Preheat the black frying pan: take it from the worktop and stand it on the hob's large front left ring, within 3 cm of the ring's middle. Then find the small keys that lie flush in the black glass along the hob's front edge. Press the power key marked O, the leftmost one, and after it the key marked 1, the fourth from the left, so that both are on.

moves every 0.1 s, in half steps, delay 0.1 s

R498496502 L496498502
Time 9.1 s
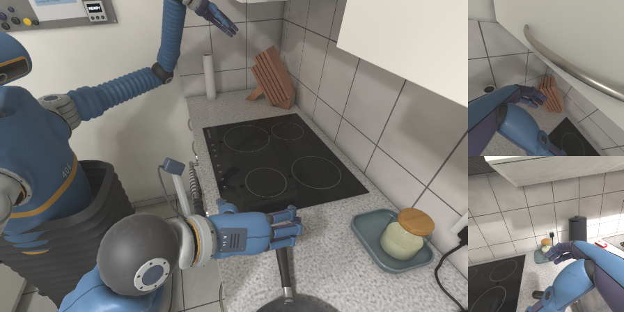C540 R507588316521561577597497475116t515473639i523611642m506611642r489611637e400627211 L497547505574559469484471406116t515527639i523389642m506389642r489389637e402605553

Rt508505502i500504499m500501500
Rt539529504i501518493m500510500r500505499
R496496502t567567490i502529487m499533495r498520496 L498496502
Rt559598465i503539476m499541490r495534489
Rt513607447i502524484m498540481r494535484
Rt480575458i501511490m499525483r495523485
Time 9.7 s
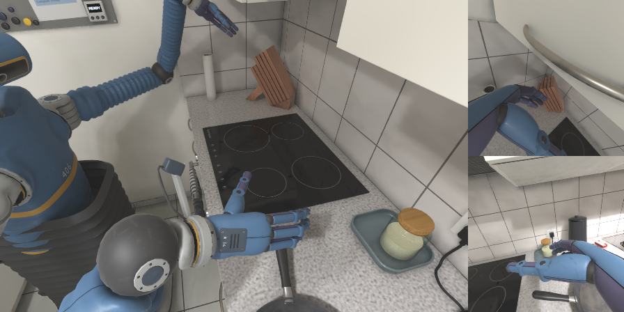C540 R507588316521561577597497475088t587542627i525644627m505645637r487635633e399627211 L497547505574560469484471406116t515527639i523389642m506389642r489389637e402605553

Ri501507492m499511490r497513488
Rt488510495i500502497m500502498
Rt496503499i498478512m500485510r500497502
Rt501498502i496445517m500454519r502471517
Rt504496503i497436503m500432509r504442516
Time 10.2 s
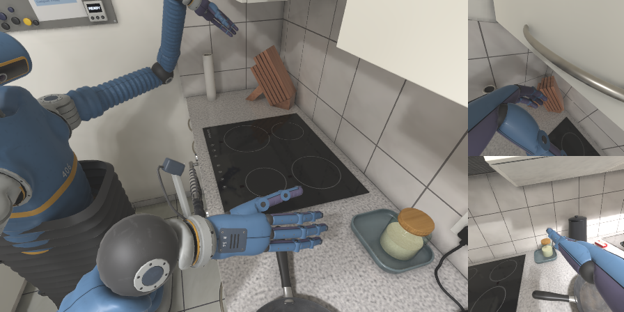C540 R507588316521561577597497475025t568617585i526650620m504664625r482659616e399627211 L497547505574560469484471406116t515527639i523389642m506389642r489389637e402605553

Rt502496503i498452490m501443497r504439503
Rt503496503m501466489r503455492
Rt502497502
Ri500499500r501491495
hold
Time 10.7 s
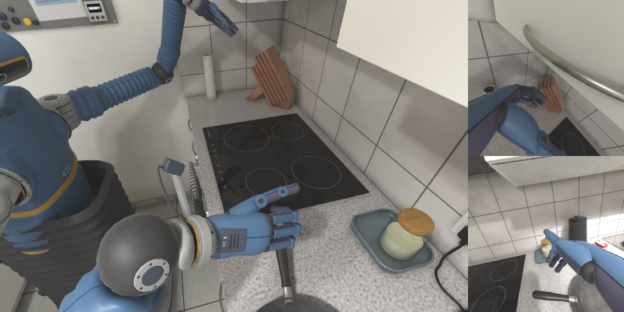C540 R507588316521561577597497475000t572611590i522580620m505585629r487581625e399627211 L497547505574560469484471406116t515527639i523389642m506389642r489389637e402605553

R498496504r500498498
R495494508504500500500
R493490513510498503500e504502502
R492488521515498507500e506500503
R489484529521498510500e510500505
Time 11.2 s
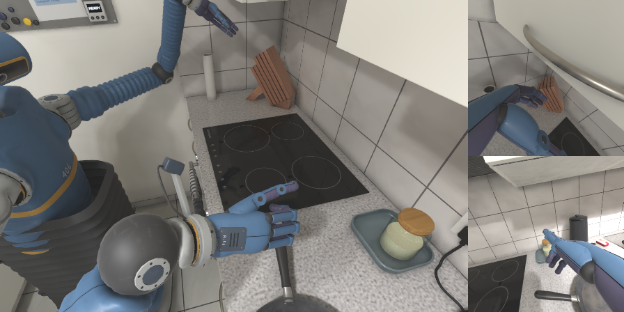C540 R507587318520558579597499476000t572610590i522580621m505584629r487577622e400627211 L497547505574560469484471406116t515527639i523389642m506389642r489389637e402605553

R486482539529496513500e506500503
R484476545535496515500e510500505
R484470547540496520500e510498505
R481466548546494526500e512498505
R479460548551494531500e508494503
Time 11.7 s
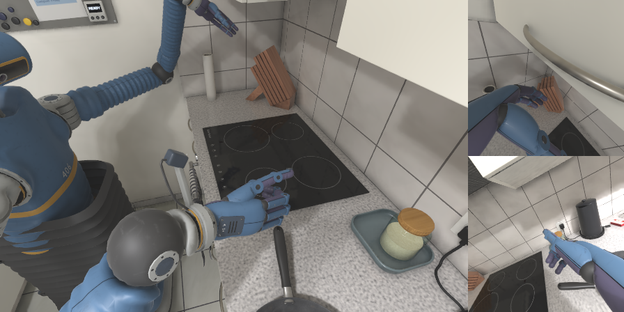C540 R504581328511536592597518481000t572610590i522580621m505584629r487577622e401625211 L497547505574560469484471406116t515527639i523389642m506389642r489389637e402605553

R479456548557496536500e508496503
R482452544560496542500e508494503
R484448539564494548500e510494505
R489444533567492555500e512492505
R494444526571492561500e508492503
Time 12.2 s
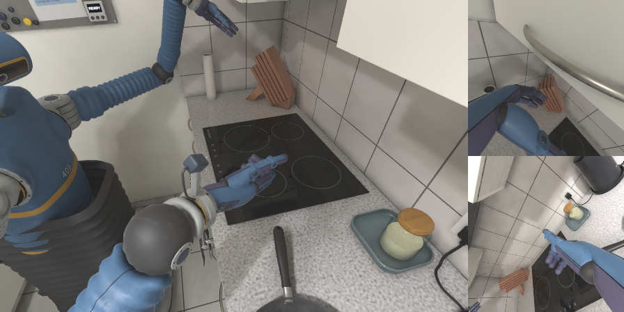C540 R499567341503487599584555505000t572610590i522580621m505584629r487577622e402623211 L497547505574560469484471406116t515527639i523389642m506389642r489389637e402605553

R502450516572494567500e510492505
R511450509572494571500e512490505
R520460500573492577500e508490503
R529466493575490581500e508490503
R538476485574490583500e508490503
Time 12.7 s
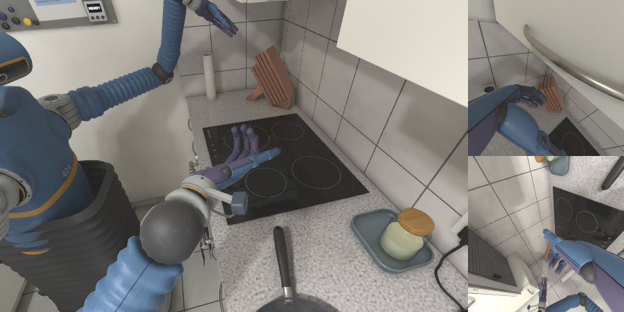C540 R503552343524434571538574555000t572610590i522580621m505584629r487577622e403619211 L497547505574560469484471406116t515527639i523389642m506389642r489389637e402605553

R544494482574492587500
R550508479576492588500
R550520477576492588500
R552536477576492588500
R548544476576496588500
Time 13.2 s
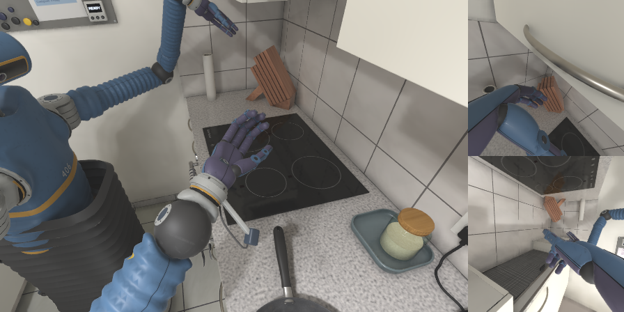C540 R518553335575440526488526596000t572610590i522580621m505584629r487577622e404616212 L497547505574560469484471406116t515527639i523389642m506389642r489389637e402605553

R544558478576498586500e508486503
R538566478574500583500e504486500
R534574479573502579500e506490503
R526576480569506575500e504488502
R518582484567510573500e506492503
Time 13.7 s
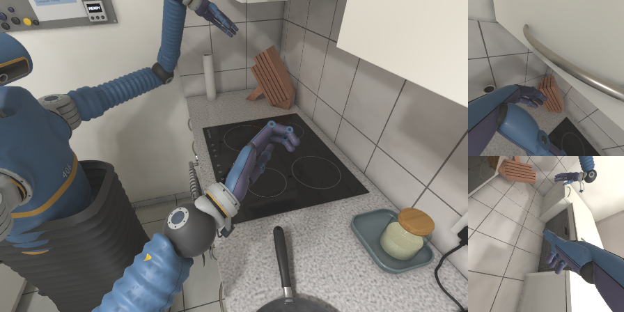C540 R532572327600501505496449586000t572610590i522580621m505584629r487577622e405612211 L497547505574560469484471406116t515527639i523389642m506389642r489389637e402605553

R511580485564512568500e508490505
R505582486558516564500e506492503
R501570488555518557500e506490503
R495568489551518553500e502492500
R491564489546520549500e502494500
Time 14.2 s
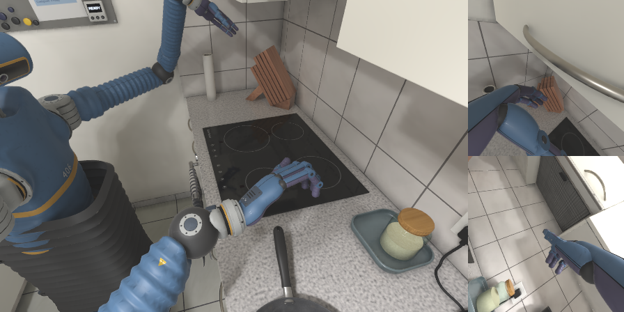C540 R534597323583555511546422543000t572610590i522580621m505584629r487577622e405609211 L497546505574559469484471406116t515527639i523389642m506389642r489389637e402605553

R489556491538520544500e506494503
R487552493533520537500e506496503
R489546493529518533500e506498503
R489532493524516526500e502494500
R488528495518512522500e504498502
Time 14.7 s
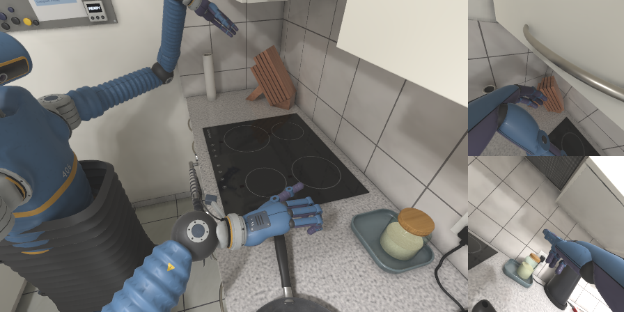C540 R531614321561576523577437505000t572610590i522580621m505584629r487577622e405608211 L497546505574559469484471406116t515527639i523389642m506389642r489389637e402605553

R488518499513510515500e506496503
R492514499509508511500
R496506500503504506500
hold
R496494502500500500500
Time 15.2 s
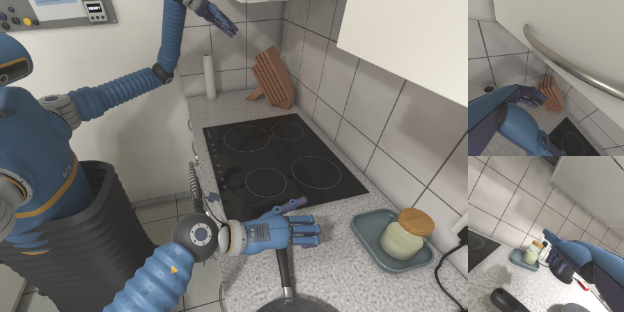C540 R529621320552581527585448492000t572610590i522580621m505584629r487577622e405607211 L497547505574560469484471406116t515527639i523389642m506389642r489389637e402605553

hold
hold
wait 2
R496494502
R496492504
hold
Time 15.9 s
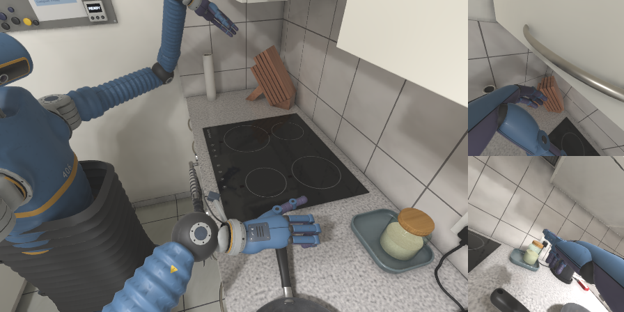C540 R528620320552581527585448492000t572610590i522580621m505584629r487577622e404607211 L497547505574560469484471406116t515527639i523389642m506389642r489389637e402605553

hold
hold
R498516500
R500536500
R500556502
R502562502
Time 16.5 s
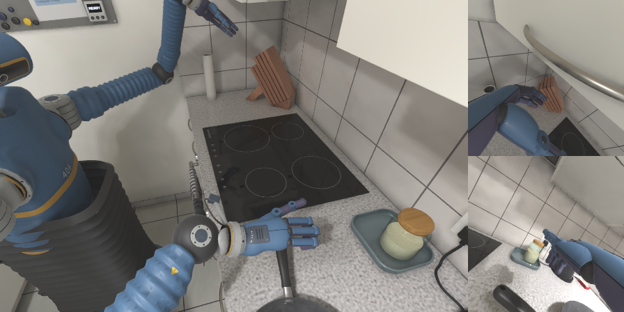C540 R528624320552581527585448492000t572610590i522580621m505584629r487577622e404608211 L497547505574560469484471406116t515527639i523389642m506389642r489389637e402605553

R502568502
R502566502
R500566502
R500564502e506516505
R496556502
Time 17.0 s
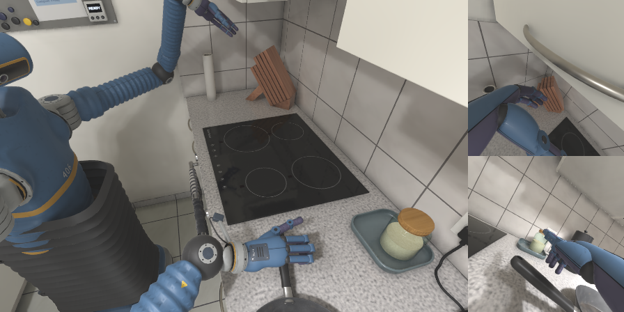C540 R529642321552581527585448492000t572610590i522580621m505584629r487577622e404613211 L497547505574560469484471406116t515527639i523389642m506389642r489389637e402605553

R492544501
R486532501
R486522501
R490510501
hold
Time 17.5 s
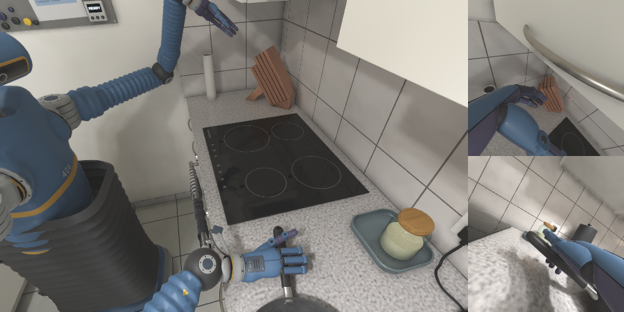C540 R528654321552581527585448492000t572610590i522580621m505584629r487577622e403616211 L497547505574560469484471406116t515527639i523389642m506389642r489389637e402605553

hold
hold
Ri500488494m500487493r501488493
Ri499479486m500476484r501478485
Ri499476478m500473476r501475477
Ri500482475m500479473r500481473
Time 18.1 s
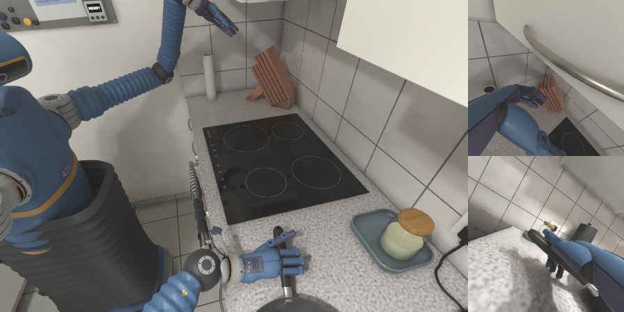C540 R527655321552581527585448492000t572610590i521562609m505564616r488559610e403616211 L497547505574560469484471406116t515527639i523389642m506389642r489389637e402605553

Ri500488481m500486480r500487480
Rt499500500i500499499m500499499r500499499
Rt498501500i500499498m500499498r500499499
Rt496502499i500499498m500499497r500499498
Rt494503499i500498497m500498496r500499497
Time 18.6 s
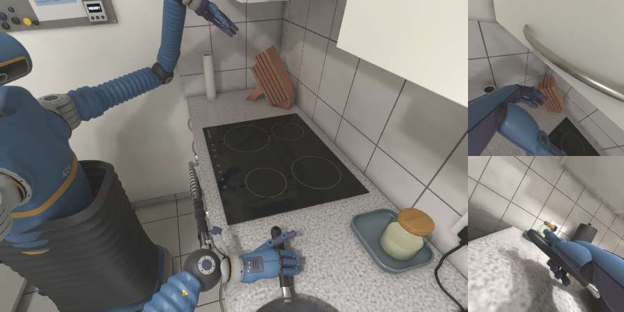C540 R527655321552581527585448492000t571611590i522548589m505548594r489544589e403616211 L497547505574560469484471406116t515527639i523389642m506389642r489389637e402605553

Rt494503499i500499496m500498496r500499496
R498494500498502498500t495502499i500499497m500499496r500499497
R498490498492502495500t496502499i500499497m500499496r500499497
R500484498487502491500t497501499i500499497m500499497r500499497
R502476496483502484500t497501499m500499497
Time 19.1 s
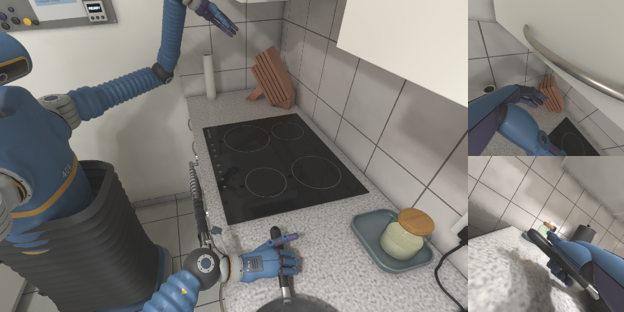C540 R528654320554581524584446493000t563615588i522546585m505545587r489542584e403616211 L497547505574560469484471406116t515527639i523389642m506389642r489389637e402605553

R502464496481504484500i500499498r500499498
R500448496483504486500t501499501i500499498m500499498r500500498
R500432498487502491500t507497502r500500498
R498422498489502493500t513494503m500500498r500500497e510476503
R496426500488500497500t515493503i500500498m500500498r500501497e512476505
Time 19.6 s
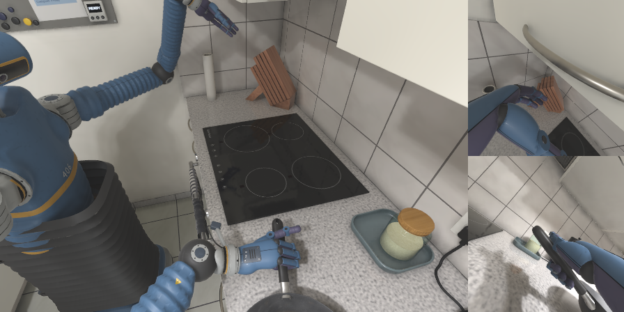C540 R529643318564576514577436497000t558617587i522544583m505543585r489539582e404616211 L497547504574560469484471406116t515527639i523389642m506389642r489389637e402605553

R496442500486500499500
R498462502486500499500r500501497
R498480502488500499500i500500499m500500498r500501497
R496490502488500501500t509495502
Rr500501498
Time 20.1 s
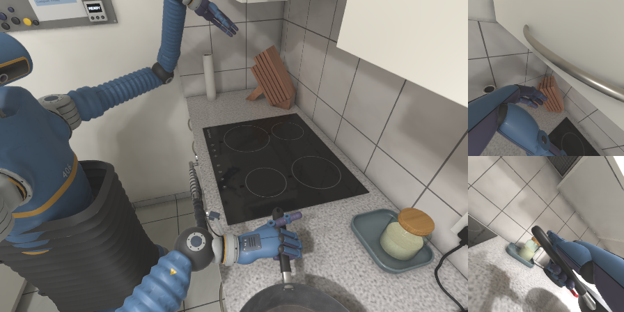C540 R529633318565575511576435499000t563616588i521542582m505541584r489538581e405612211 L497547505574560469484471406116t515527639i523389642m506389642r489389637e402605553

R496492502r500501498
Rm500500499
R494492518 L496498504
R488492547490498501500
R481494577490494501500r499501498
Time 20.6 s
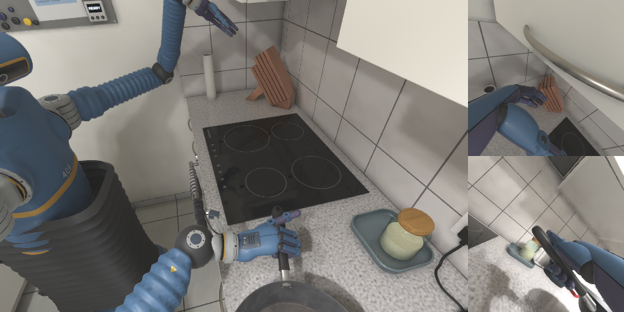C540 R529633320565576511576435500000t564615588i521542582m505540584r489537581e405612212 L497547505574560469484471406116t515527639i523389642m506389642r489389637e402605553

R479494598490492499500e566512540
R476494608492492499500e574514549
R473492614492494501500r500501497e581516558
R473492612490494501500e581514562
R473494612490492501500e580512566
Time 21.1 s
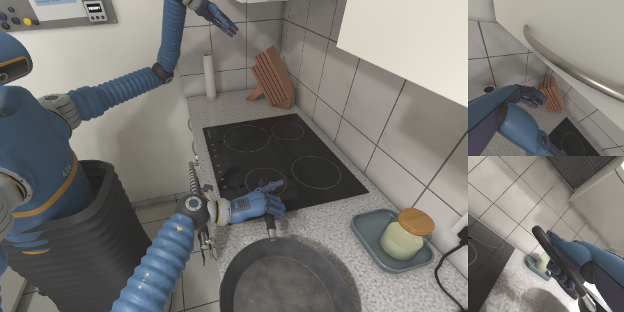C540 R524633347564575515576435505000t564615588i521542582m505540584r489536580e421616222 L497547505574560469484471406116t515527639i523389642m506389642r489389637e402605553

R473494612492492501500e580512572
R475496614492492501500e579514576
R475492612492492499500e576508584
R473492612492492499500e572506583
R474492610492492499500e568506585
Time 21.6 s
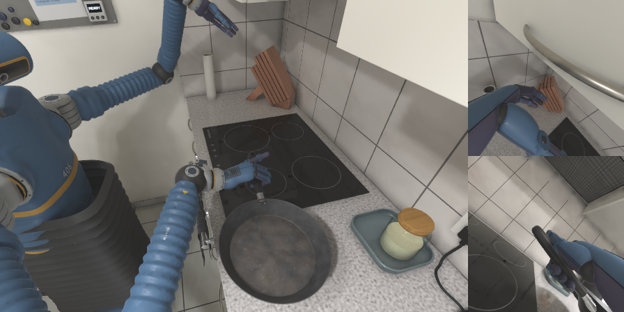C540 R518633377562576520575435510000t564615588i521542582m505540584r489536580e441620241 L497547505574560469484471406116t515527639i523389642m506389642r489389637e402605553

R476494610490492499500e566506591
R476494610490492499500e563504596
R476494610492492499500e559502600
R474494610492492499500e553502597
R476492608492492499500e549500603
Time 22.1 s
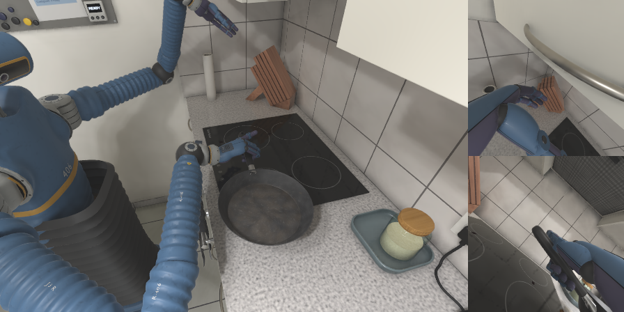C540 R512634407561576524574435516000t564615588i521542582m505540584r489536580e457623264 L497547505574560469484471406116t515527639i523389642m506389642r489389637e402605553

R474492610492492499500e545498603
R474496608492494499500e541496602
R474492608492492497500e534494604
R476492608492492497500e528498603
R476492608492492497500e524496603
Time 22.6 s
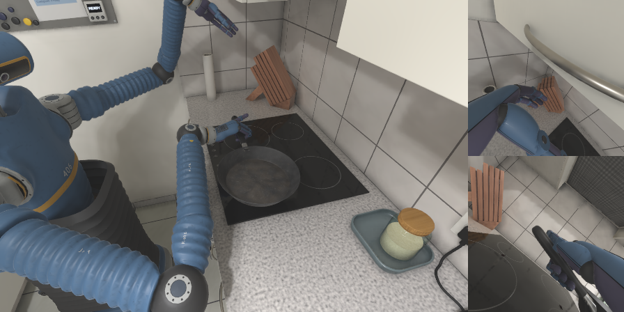C540 R507633437559575529573435521000t564615588i521542582m505540584r489536580e468625291 L497547506574559469484471406116t515527639i523389642m506389642r489389637e402605553

R474494608492492499500e520494602
R474494608492492499500e516490602
R476492608494492497500e512488604
R476492608494492497500e506488603
R474496606492492497500e502490603
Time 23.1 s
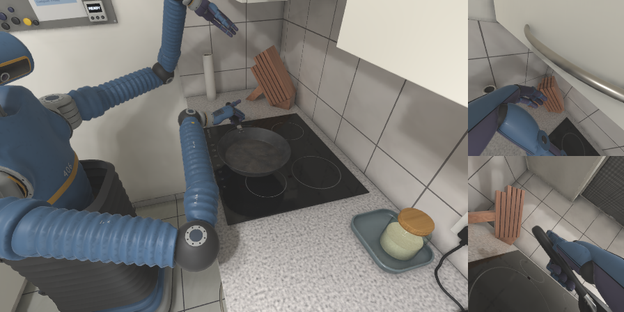C540 R501633467557575533572435526000t564615588i521542582m505540584r489536580e472625318 L497547505574559469484471406116t515527639i523389642m506389642r489389637e402605553

R474496606492492497500e496494604
R474504606492492497500e492496602
R476510606494492497500e489496599
R476518604494492497500e485500597
R476526600494492497500e481504591
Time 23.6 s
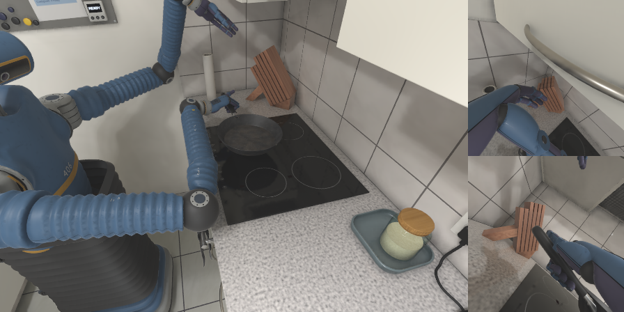C540 R495636497554576537570435530000t564615588i521542582m505540584r489536580e471626345 L497547505574559469484471406116t515527639i523389642m506389642r489389637e402605553

R479528594492492497500e478508586
R483526579492494495500e477510572
R485522557494496495500e481506554
R491512531e489498533
R495502512492498497500e494496518
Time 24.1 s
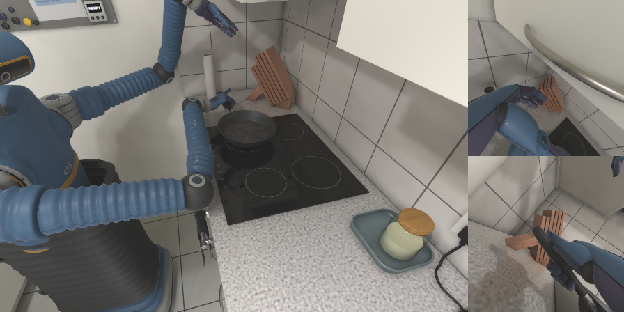C540 R491644518552575541568435534000t564615588i521542582m505540584r489536580e466629364 L497547506574559469484471406116t515527639i523389642m506389642r489389637e403605553

Re499492508
Re500490504
R496494496492500495500e499490506
Re499490506
Re499488506
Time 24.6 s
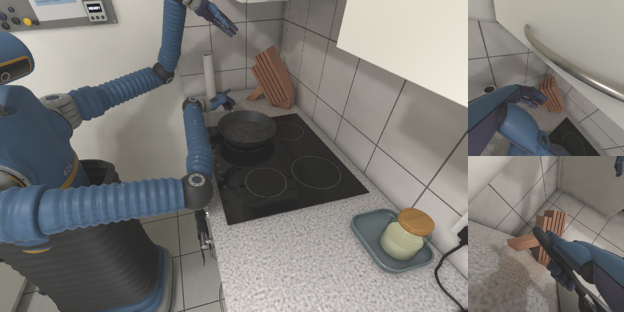C540 R491645519552575541567435534000t564615588i521542582m505540584r489536580e465630366 L497547505574559469484471406116t515527639i523389642m506389642r489389637e402605553

Re499488508
Re499488508
R496498496492500495500e499492506
R496510496491498493500e500496500
R496518496e498502502
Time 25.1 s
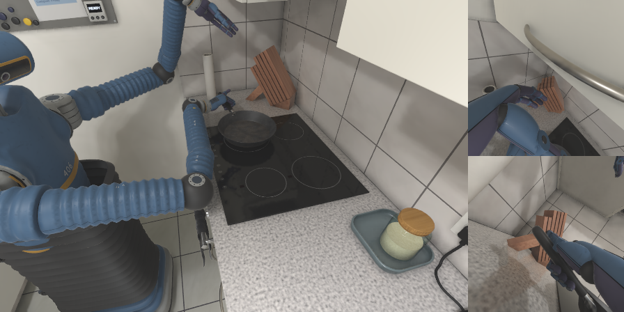C540 R491646519552575541567434534000t564615588i521542582m505540584r489536580e465630366 L497547505574559469484471406116t515527639i523389642m506389642r489389637e403605553

R496516496490498495500e498502502
R494512495e498502502
R496510496e498502504
R496506498e497498506
R496502498e499492506
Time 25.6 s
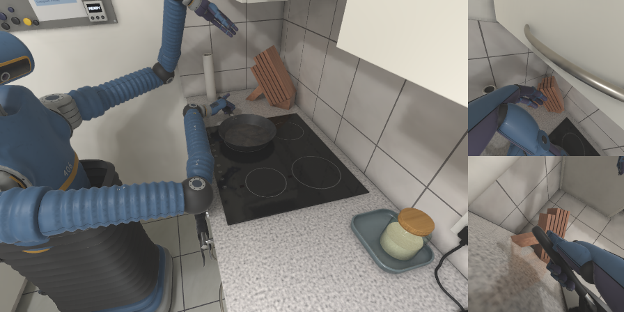C540 R491651518553574541566434536000t565615589i521542582m505540584r489536580e465633364 L497547505574559469484471406116t515527639i523389642m506389642r489389637e402605553

Re499490506
R498494498494500497500e499492506
Re499492506
Re499492506
Re499492506
Re499492506
Re499492506
R498496498502500500500t505497501r500501498e499492506
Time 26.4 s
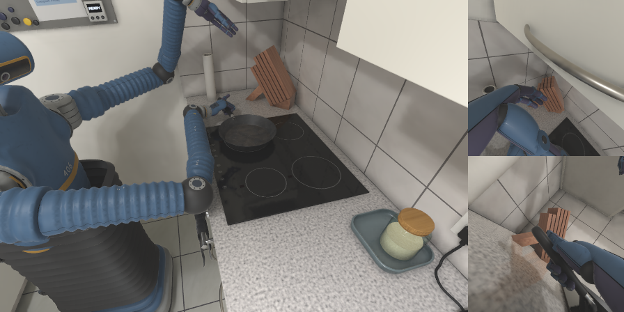C540 R491652519553574541565433536000t565615589i521542582m505540584r489536580e465633364 L497547505574559469484471406116t515527639i523389642m506389642r489389637e402605553

Ri500504510m500501510r500502507e499492506
Rt505497501i500519528m500522534r499520532
Rt505497501i501530531m500534539r499532538
Rt504497501i501530523m500532526r499530526
Rt504497501m500517509r499517509
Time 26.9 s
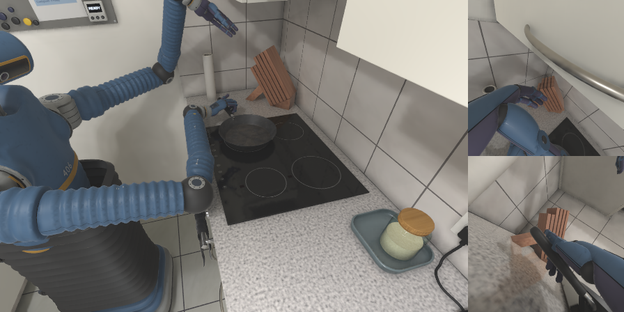C540 R491652519552574542566433535000t570612590i522566614m505567622r488562616e465632364 L497547505574559469484471406116t515527639i523389642m506389642r489389637e402605553

Ri500509504m500512504r499511504
hold
R498494500
R502480500
R506462503
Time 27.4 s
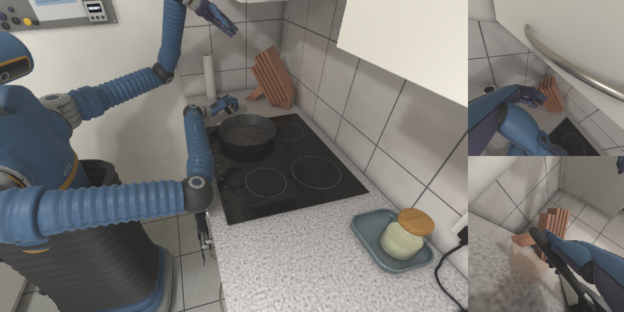C540 R491651519552574542566433535000t572610590i522580620m505583628r487577622e465632364 L497547505574559469484471406116t515527639i523389642m506389642r489389637e402605553

R508440503e503470512
R504424498t499501500e505458511
R498414484e512430497
R487414465498502500500e516416483
R476440437496504500500e518446461
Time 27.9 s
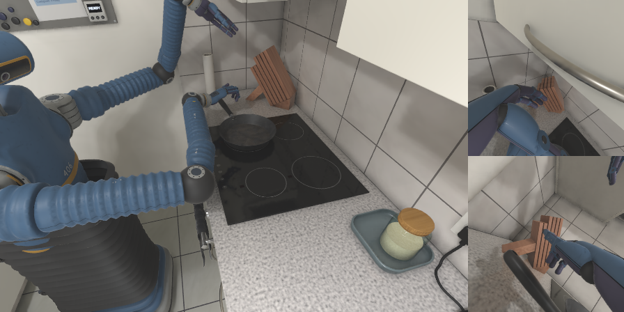C540 R492635518553574542565433535000t573610590i522580620m505583628r487577622e467621364 L497547505574559469484471406116t515527639i523389642m506389642r489389637e403605553

R466474414496504500500e515500445
R465494402496506500500e514522437
R465494402496506500500e512512437
R463496404496506500500e512504437
R461498404496504500500e510502437
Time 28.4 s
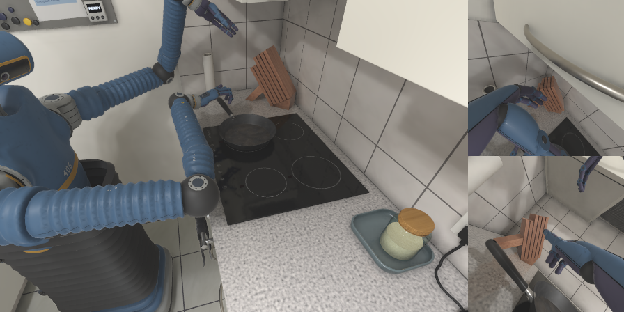C540 R483629495555575537567434535000t572610590i522580620m505583628r487577622e471616349 L497547505574559469484471406116t515527639i523389642m506389642r489389637e402605553

R461500402496504500500e508502434
R463500402496506500500e506504436
R463508404494506499500e504508440
R463516406494506501500e502512440
R466522412496506502500e499516444
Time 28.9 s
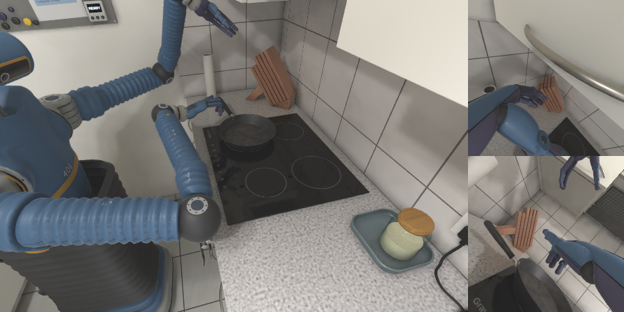C540 R474631470557576532568435534000t572610590i522580620m505583628r487577622e473616331 L497547505574559469484471406116t515527639i523389642m506389642r489389637e402605553

R469526421496506500500e499516448
R476526437496504500500
R482518456
R490508477
hold
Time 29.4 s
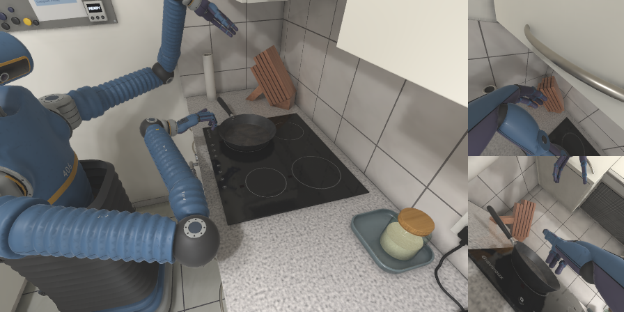C540 R467637453558576528569436533000t572610590i522580620m505583628r487577622e473619318 L497547505574559469484471406116t515527639i523389642m506389642r489389637e402605553

hold
hold
hold
R499496494
hold
hold
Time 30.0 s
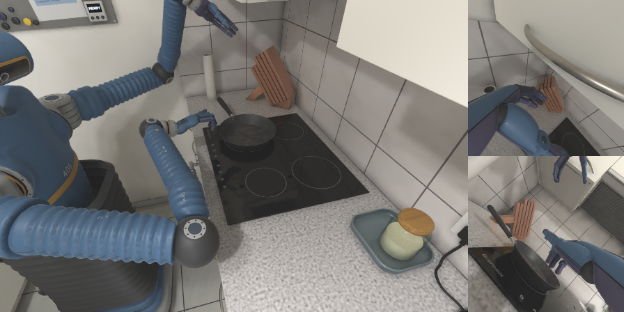C540 R467637453558577528569436533000t572610590i522580620m505583628r487577622e473620318 L497547505574559469484471406116t515527639i523389642m506389642r489389637e402605553

hold
Ri500503502m500501500
Rt498503498i501522510m500513507r500505503
Rt494506496i502548511m499541513r499527511
Rt493507495i504562495m499564503r497558506
Rt492506497i504551481m499563486r496564494
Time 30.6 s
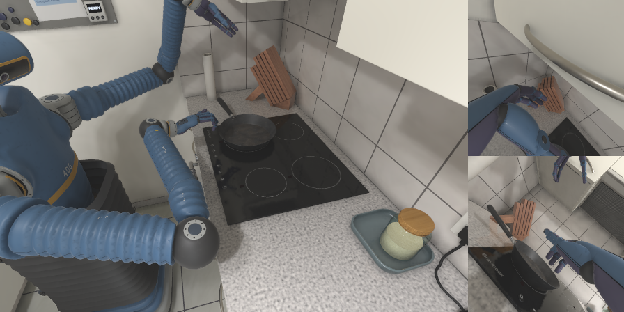C540 R467637453558577528569436533000t570614588i523608633m505603639r487588629e473620318 L497547505574559469484471406116t515527639i523389642m506389642r489389637e402605553

Rt495504497i502526484m500538481r497547483
Ri501511490r498522486
Rt499500500i499499501m500502497
Rt502490508i492476520m499471518r500494505
Rt498474515i487434535m499411520r502443524
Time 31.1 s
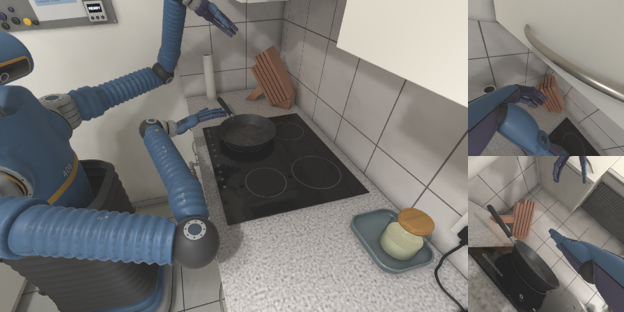C540 R467637453558577528569436533028t562620584i527659613m504667623r482659616e473620318 L497547505574559469484471406116t515527639i523389642m506389642r489389637e402605553

Rt485457514i490403525m502379474r507388499
Rt469447503i498416506m503411440r509393449
Rt465454493i501462497m504466444r506443437
Rt479475493i500490497m501495476r502488464
Rt491489496i500495498
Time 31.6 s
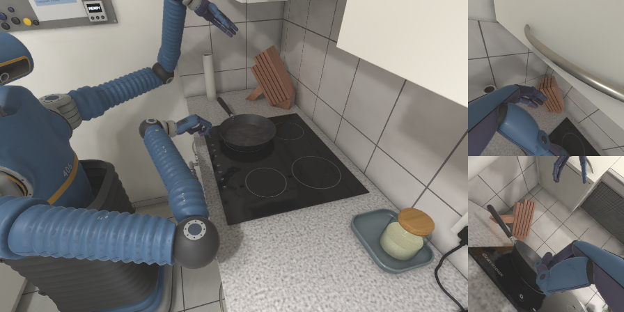C540 R467637453558577528569436533000t532559595i515549645m506535587r491532585e473620318 L497547505574559469484471406116t515527639i523389642m506389642r489389637e402605553

Rt497495498r500500493
R502506496i501496498
R508522497i501497499e496514496
R512536497i500498499e497520492
R512540497e497522490
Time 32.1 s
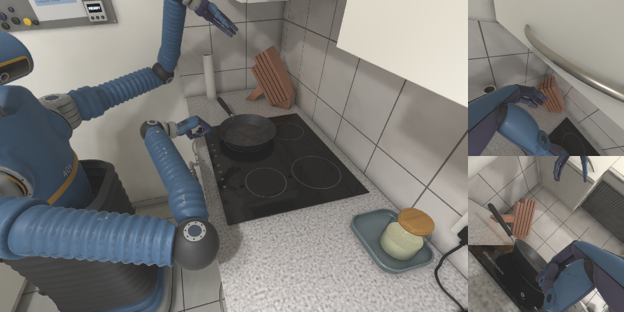C540 R468640453558577528569436533000t522547590i516543642m507534581r491531571e473621317 L497547505574559469484471406116t515527639i523389642m506389642r489389637e402605553

R510538497
R506528499
R500522498
R498520498
R498516498
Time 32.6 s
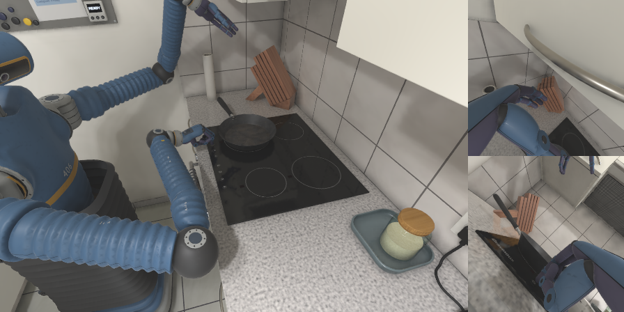C540 R471649453558577528569436533000t522547590i515542642m507534581r491531571e472626315 L497547505574559469484471406116t515527639i523389642m506389642r489389637e402605553

hold
R500494498e500494504
R500476500i500498500e504482502
R504460482i500498500e504474482
R508456453e499478452
